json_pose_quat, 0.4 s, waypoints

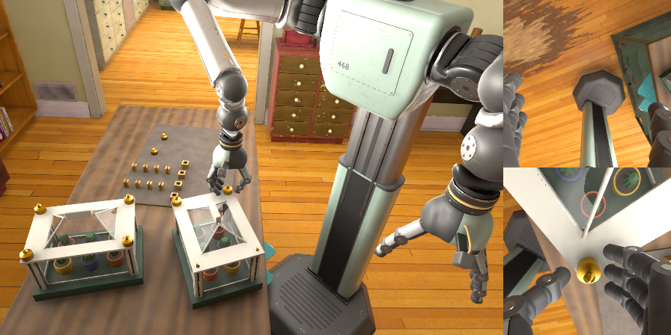R 431 -152 169, 1 -1 -100, 65 -76 2, 35, tips 0 -27 145, 23 25 146, 0 26 147, -23 25 146. L 448 383 377, -1 0 -100, 40 -91 0, 126, tips 0 76 145, 23 -74 147, 0 -74 147, -23 -74 147. Base. Camera 931 440 847, -56 -56 -61, -74 67 6
{"right": {"position": [0.431, -0.152, 0.169], "rotation": [0.007, 0.939, 0.344, 0.004], "gripper": 0.035, "thumb": [0.000, -0.027, 0.145], "index": [0.023, 0.025, 0.146], "middle": [0.000, 0.026, 0.147], "ring": [-0.023, 0.025, 0.146]}, "left": {"position": [0.448, 0.383, 0.377], "rotation": [0.001, -0.979, -0.206, 0.003], "gripper": 0.126, "thumb": [0.000, 0.076, 0.145], "index": [0.023, -0.074, 0.147], "middle": [0.000, -0.074, 0.147], "ring": [-0.023, -0.074, 0.147]}, "base": [0.000, 0.000, 0.000]}

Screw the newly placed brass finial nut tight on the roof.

{"right": {"position": [0.430, -0.152, 0.168], "rotation": [0.007, 0.853, 0.522, 0.005], "gripper": 0.008, "thumb": [0.000, -0.019, 0.144], "index": [0.023, 0.019, 0.146], "middle": [0.000, 0.019, 0.146], "ring": [-0.023, 0.020, 0.146]}}
